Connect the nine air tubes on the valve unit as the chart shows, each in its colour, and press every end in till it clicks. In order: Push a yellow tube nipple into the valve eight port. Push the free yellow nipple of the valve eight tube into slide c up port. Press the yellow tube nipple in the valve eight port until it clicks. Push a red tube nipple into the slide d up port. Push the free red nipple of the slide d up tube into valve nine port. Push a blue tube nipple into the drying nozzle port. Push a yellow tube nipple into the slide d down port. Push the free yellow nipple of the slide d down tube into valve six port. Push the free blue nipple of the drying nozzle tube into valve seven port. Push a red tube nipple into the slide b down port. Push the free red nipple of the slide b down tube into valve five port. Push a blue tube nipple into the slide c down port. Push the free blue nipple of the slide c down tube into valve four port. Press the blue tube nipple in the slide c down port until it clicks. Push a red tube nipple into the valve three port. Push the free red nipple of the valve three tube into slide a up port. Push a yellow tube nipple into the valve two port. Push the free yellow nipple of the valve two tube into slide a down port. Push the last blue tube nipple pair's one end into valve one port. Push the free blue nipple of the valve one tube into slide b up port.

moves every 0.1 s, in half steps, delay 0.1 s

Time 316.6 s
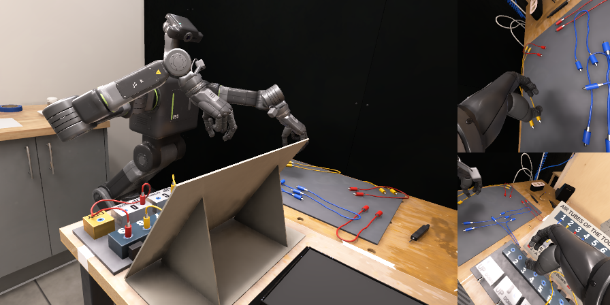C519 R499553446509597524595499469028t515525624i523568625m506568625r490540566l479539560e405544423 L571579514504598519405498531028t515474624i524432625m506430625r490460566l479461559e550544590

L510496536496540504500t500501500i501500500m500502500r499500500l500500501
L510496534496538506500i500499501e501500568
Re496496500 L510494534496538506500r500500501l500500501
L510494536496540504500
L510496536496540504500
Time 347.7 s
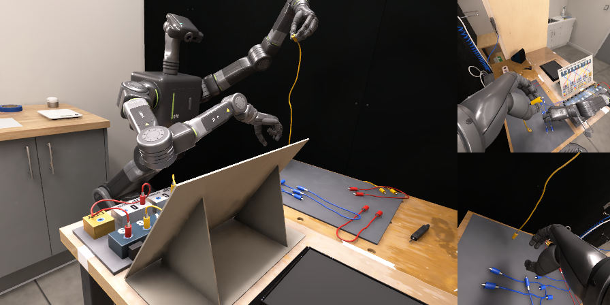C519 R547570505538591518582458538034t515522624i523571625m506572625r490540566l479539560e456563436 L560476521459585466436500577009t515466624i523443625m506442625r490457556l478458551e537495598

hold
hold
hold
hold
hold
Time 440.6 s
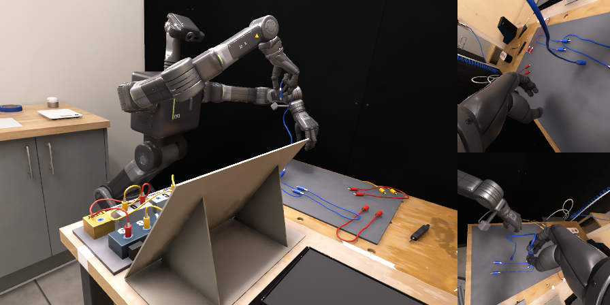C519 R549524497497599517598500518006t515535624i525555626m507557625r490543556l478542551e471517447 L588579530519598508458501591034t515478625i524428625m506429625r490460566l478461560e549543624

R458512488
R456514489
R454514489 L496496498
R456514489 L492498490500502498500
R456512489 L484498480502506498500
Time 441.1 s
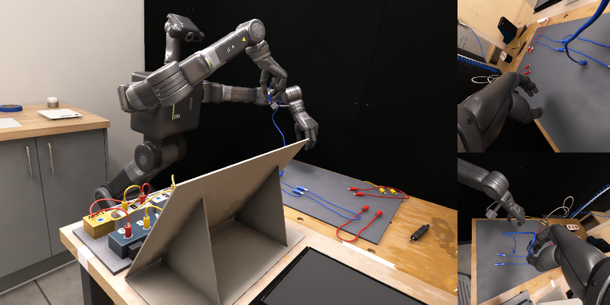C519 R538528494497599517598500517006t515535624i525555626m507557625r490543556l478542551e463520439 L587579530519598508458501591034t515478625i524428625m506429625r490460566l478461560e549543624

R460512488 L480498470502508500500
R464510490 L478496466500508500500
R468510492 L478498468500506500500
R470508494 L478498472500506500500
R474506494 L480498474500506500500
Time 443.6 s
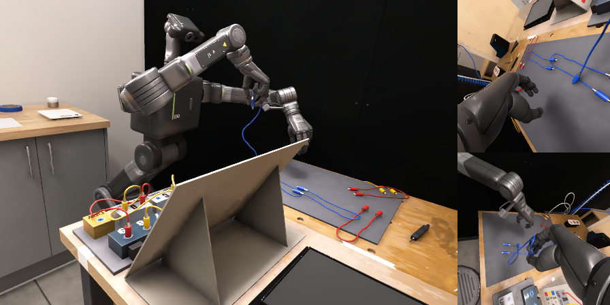C519 R525533491497599517598500518006t515535624i525555626m507557625r490543556l478542551e452524431 L575581514520598505470501595034t515478625i524428625m506429625r490460566l478461560e552544612

R504488502 L423534447e501508450
R504488502 L429538453500500498500
R504492504 L446542467
R502494504 L466542482
L480538492
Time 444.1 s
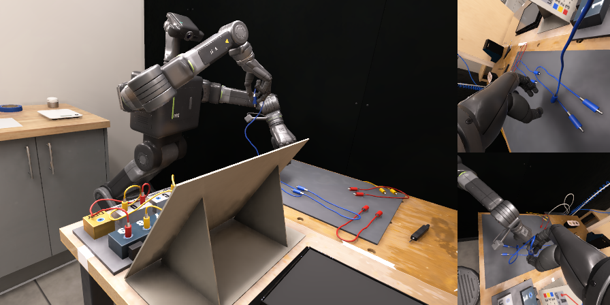C519 R527531491497599517598500518006t515535624i525555626m507557625r490543556l478542551e454522433 L559590502522597507470500595034t515478625i524428625m506429625r490460566l478461560e552547601

L490522498
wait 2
L498498502
hold
L498500502t500498500i500501500m500502500
L490512498502498496500t500496500
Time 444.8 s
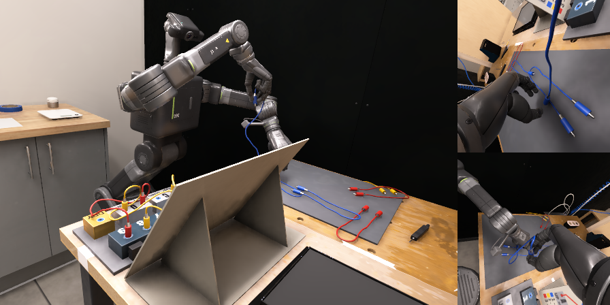C519 R527530492497599517598500518006t515535624i525555626m507557625r490543556l478542551e454522433 L558595502522597506470500595034t515478625i524428625m506429625r490460566l478461560e552550600

L480528492502494490500t500499500m500501500
L482536492502494492500i500502500
L492534498t500501500
L498522502500500498500
hold
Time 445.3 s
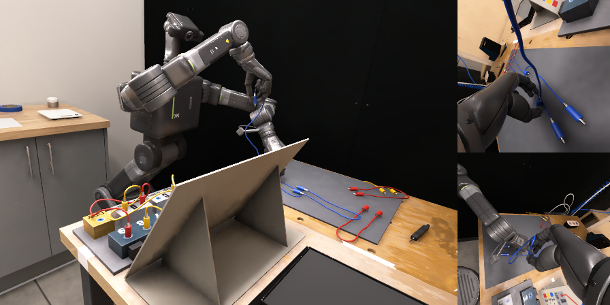C519 R527530491497599517598500517006t515535624i525555626m507557625r490543556l478542551e454522433 L555601500526596508467501594030t515476625i524430625m506430625r490460566l478461560e551554597

hold
Lt500498500i500501500m500502500
L500498500t500494500i500505500m500505500
Lm500505500
Lt500495500i500505500m500505500
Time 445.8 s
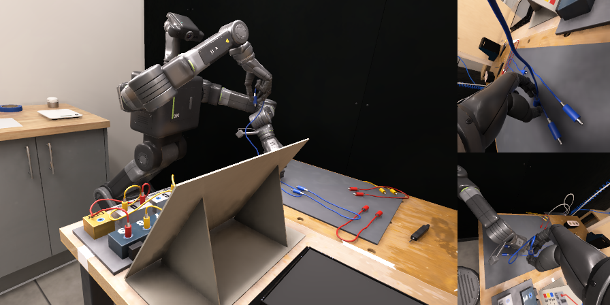C519 R527530492497599517598500517006t515535624i525555626m507557625r490543556l478542551e454522433 L555603501526596508467501594026t515474625i524432625m506432625r490460566l478461560e551555597

Lt500495500i500505500m500505500
Lt500495500i500505500m500505500
Lt500495500i500505500m500505500
Lt500495500i500505500m500505500
Lt500495498i500502499m500502499
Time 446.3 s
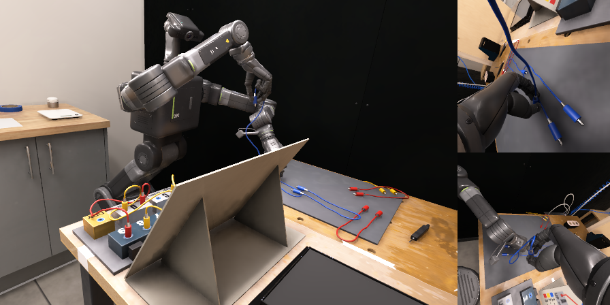C519 R527530492497599517598500517006t515535624i525555626m507557625r490543556l478542551e454522433 L555603500526596508467501594011t515466625i524440625m506440626r490460566l478461560e551555597

Lt501490496i499504498m500504497r500500497l501500498
Lt501487495i499504498m500505497
Li499505498r500500497l501500497
Lt501488496i499505498m499507497r500500497
Ll501500498
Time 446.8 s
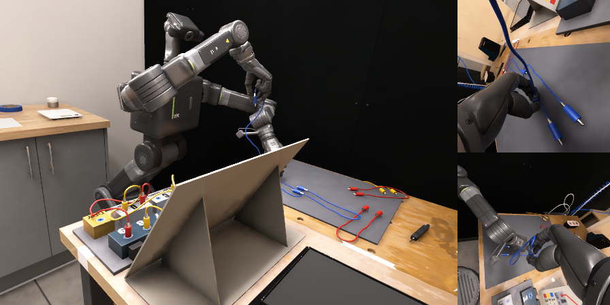C519 R527530492497599517598500517006t515535624i525555626m507557625r490543556l478542551e454522433 L555603500526596508467501594007t516463624i524442625m507441625r490460563l479461557e551555597

Lr500500497l500500498
hold
Lr500499497l500500498
hold
R496500500498502500500 L498484502t500488496r500499498l500499498
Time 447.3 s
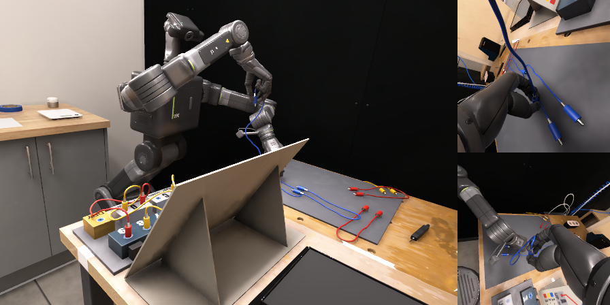C519 R527530492497599517598500517006t515535624i525555626m507557625r490543556l478542551e454522433 L555603500526596508467501594006t516463624i523443624m506441625r490460559l479460554e551555597

R492506494494504500500 L498452502e506470498
R486510486488506498500 L496420508500498500500r499499498l500499498e508452502
R480514482484506498500 L492400522500496502500e506446512
R478516478482506498500 L488392538498492504500e504446526
R478520478482508498500 L485396552498490504500
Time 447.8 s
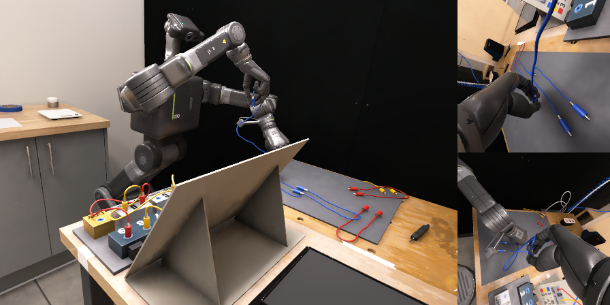C519 R525533489498599510599500514006t515535624i525555626m507557625r490543556l478542551e452522432 L555589502526596509466501594006t516463624i523443624m506441625r490458556l478459551e552547598

R478522476480508498500 L483400560498490506500
R480520478480508498500 L483400564498488506500
R480518480482508498500 L481402566498488506500
R482516482486506498500 L481404566498488506500
R484512482486506498500e484494494 L481408562498488506500e490452540
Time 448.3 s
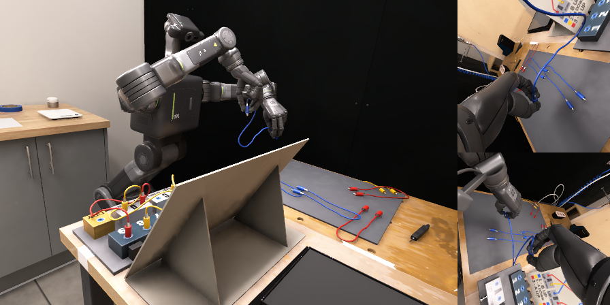C519 R520538482500600494600501507006t515535624i525555626m507557625r490543556l478542551e447522430 L550564517521597508457502590006t516463624i523443624m506441625r490458556l478459551e552535609

R488512486488504500500 L483418556500488506500e488452532
R488510488490504500500 L487430548500490506500
R490510490492504500500 L490444538500492504500
R492506492494504500500 L492462526
R496502496496502500500 L494478514500498502500
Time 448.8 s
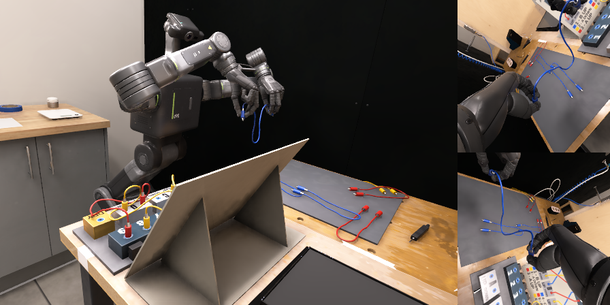C519 R517542478500599484600500503006t515535624i525555626m507557625r490543556l478542551e444521429 L547545530516598509449501586006t516463624i523443624m506441625r490458556l478459551e549525617

hold
R498498502
Lt499488496r500499500l500499500
hold
B499496499
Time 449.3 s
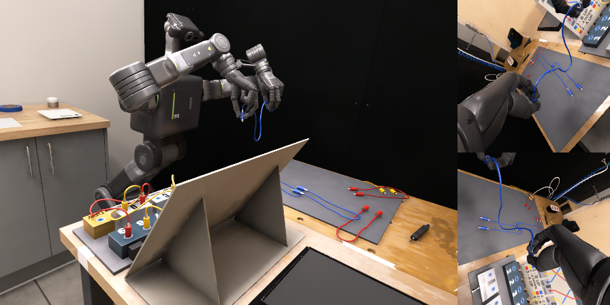C519 R516542477500598482600501502006t515535624i525555626m507557625r490543556l478542551e444521429 L546542532515599509449500586006t515463624i523443624m506441625r490458556l478459551e549524618

B498488496
B497477493
B496467489
B494458486
B492450484
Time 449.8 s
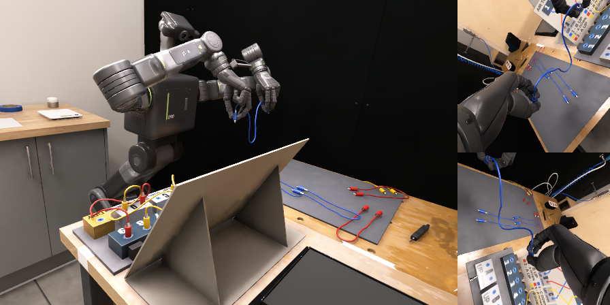C519 R508542467499598482600501500006t515535624i525555626m507557625r490543556l478542551e436521422 L539543521515599508451500587006t515463624i523443624m506441625r490457556l478458551e545524609

B491442482
B490438480
B490435478
B489433478
B490433479
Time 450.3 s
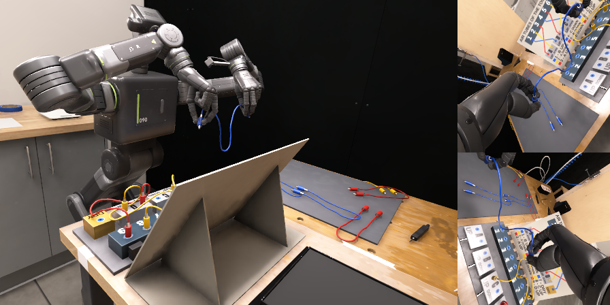C519 R482542438498598482600501492006t515535624i525555626m507557625r490543556l478542551e408521399 L517542489516599507457500590006t515463624i523443624m506441625r490457556l478458551e530524579

B490435480
B491439480
L502498504 B491444481
B492451484
B493458487
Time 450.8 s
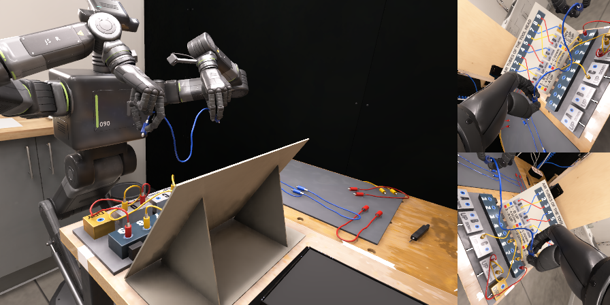C519 R453542409497598483599500485006t515535624i525555626m507557625r490543556l478542551e376521375 L491542458516598506464500593006t515463624i523443624m506441625r490457556l478458551e511524546

B496468490
B497478492
B498488496
hold
hold
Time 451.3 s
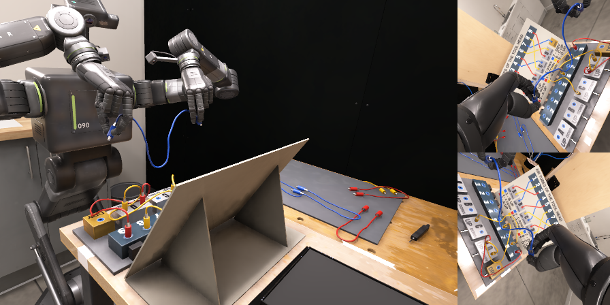C519 R441542398497599483598500483006t515535624i525555626m507557625r490543556l478542551e361521366 L481542446516598506466500594006t515463624i523443624m506441625r490457556l478458551e501524532

hold
hold
hold
hold
hold
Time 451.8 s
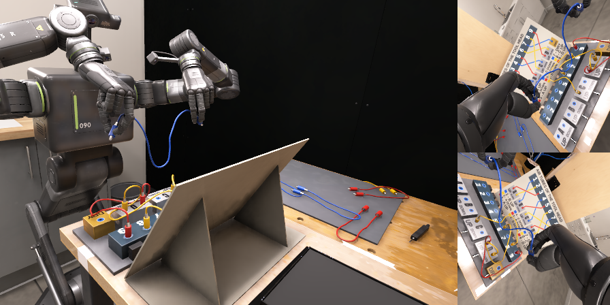C519 R441542399496598483598500483006t515535624i525555626m507557625r490543556l478542551e361521366 L481542447516598506466500594006t515463624i523443624m506441625r490457556l478458551e501524531

Lt498489496i499504499
hold
hold
hold
R506508488498496492500 L494512476496500510500
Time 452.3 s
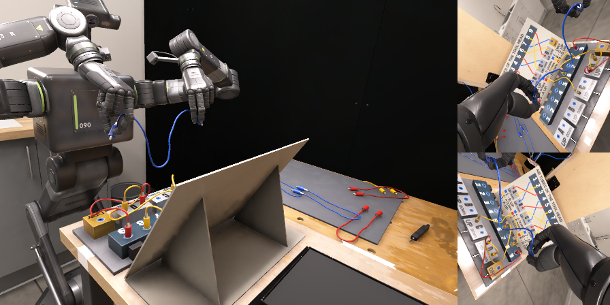C519 R441542399496598483598500483006t515535624i525555626m507557625r490543556l478542551e361521365 L481542447516598506466500594006t514463624i523443625m506441625r490457556l478458551e501524531

R514518474498492482500 L489526452492500520500
R522528462498490476500 L485540430490500528500
R523530456498488472500 L485542420488500530500
R525532454498488470500 L483546416486500534500
R525532454496488468500 L483548418486500534500
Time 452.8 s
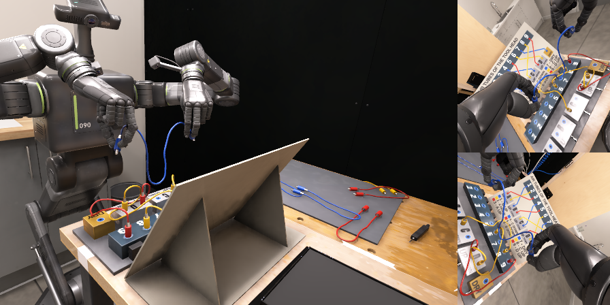C519 R447548391515597481598483490006t515535624i525555626m507557625r490543556l478542551e353529363 L478551432496600499466500594006t514463624i523443625m506441625r490457556l478458551e501531524

R527532456496486468500 L483548420486500534500
R527532456496486468500 L483550418486500534500
R527534454498488470500 L485554418486500532500e492552460
R527534454496488470500 L485560422486500532500
R527532456496488470500 L487566432488498528500
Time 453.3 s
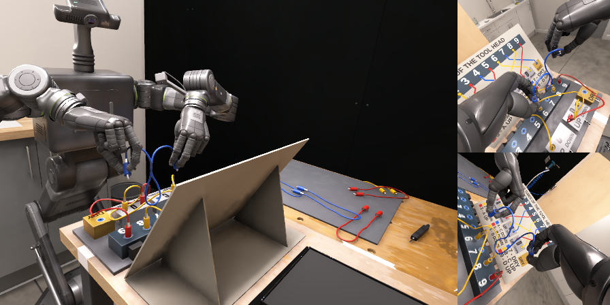C519 R455557378542589482591458502006t515535624i525555626m507557625r490543556l478542551e341542363 L473564410466594489466499594006t514463624i523443625m506441625r490457556l478458551e500544512

R528530460496488470500 L487574444490498524500
R524526464498490474500 L494574466492500514500
R520522470498492480500 L498568488
R516516478498492484500 L500556502
R512514484498494486500e498502500 L498544504t502487496i499505499
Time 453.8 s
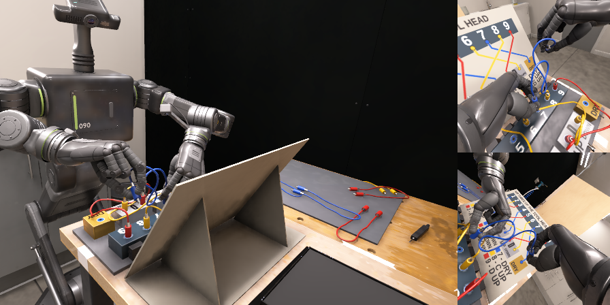C519 R462564368562577484579439511006t515535624i525555626m507557625r490543556l478542551e337550364 L470582399453587484466500594006t514463624i523443625m506441625r490457556l478458551e497558506

R508506492 L498524504
hold
hold
hold
L500498502
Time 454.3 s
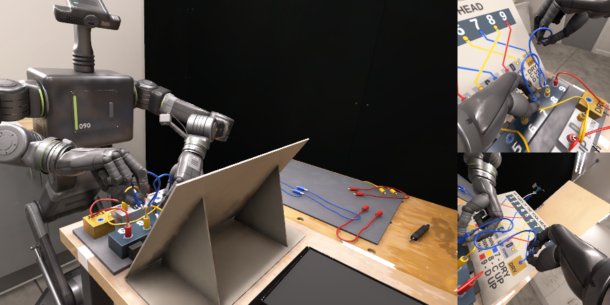C519 R464565366566574485575436513006t515535624i525555626m507557625r490543556l478542551e336550364 L470587399454587483466500594005t516462624i523443625m506441625r490457556l478458551e496561507

hold
hold
R500498504
hold
hold
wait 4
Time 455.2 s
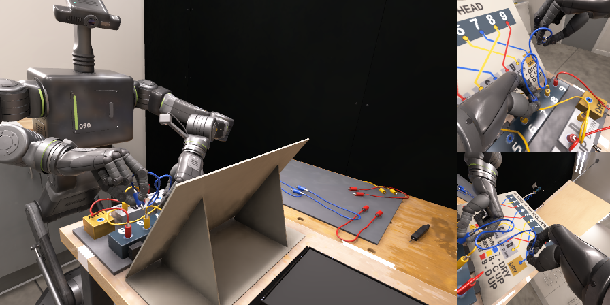C519 R464565367566574485576436513006t515535624i525555626m507557625r490543556l478542551e337551364 L470587399454587483466500594005t516462624i523443625m506441625r490457556l478458551e496561507

hold
hold
L498502504494494492500
L494506506488490484500
L490510508484490478500
L492510508486490480500e500508518
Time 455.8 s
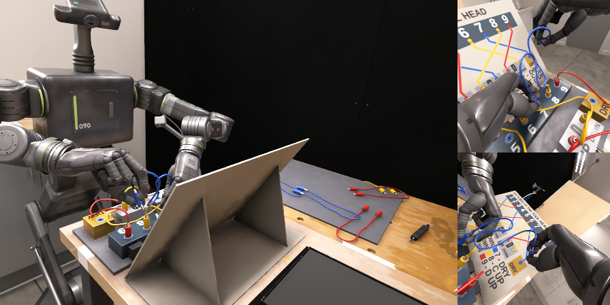C519 R464565367566574485576436513006t515535624i525555626m507557625r490543556l478542551e337551364 L470588399461589477462508592005t516462624i523443625m506441625r490457556l478458551e497562509

L494510506490494486500
L498508504
L498512502
L500510502
hold
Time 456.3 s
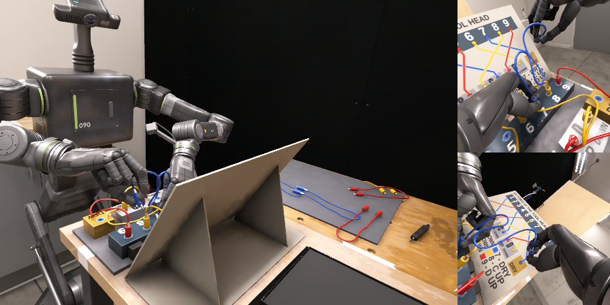C519 R464565367565574485576436513006t515535624i525555626m507557625r490543556l478542551e336550364 L469591400469590470460516590005t516462624i523443625m506441625r490457556l478458551e496564511

hold
hold
L500506502t501481493i499509497m500511496
L500510502t501478491i498510496m500512495
L500512500506500504500t501478490i498511495m500513494
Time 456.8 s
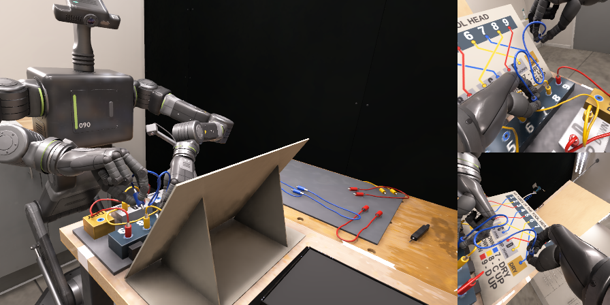C519 R464565367566574485576436513006t515535624i525555626m507557625r490543556l478542551e337550364 L469591400469590470460516590004t517461624i524444625m506441625r490457556l478458551e496564512

L502514498510500508500t500478490
L504514500506500512500
R500498502t502512496 L504516506496498514500
L502518510486498508500
L498520512480500496500
